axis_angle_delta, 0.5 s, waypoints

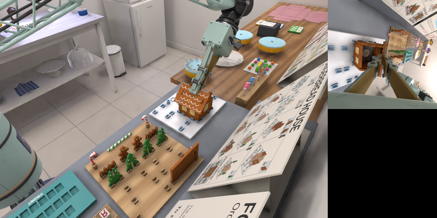R 698 -535 1030, -71 -1 -71, -71 -1 71, 7. Base. Camera 178 -880 1494, 52 53 -67, 67 -74 -6

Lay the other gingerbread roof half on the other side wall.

position: 0.2 0.0 0.2; rotation: 0.74 -0.54 0.41 0.1; gripper: 1.8
base: 0.0 0.0 0.0
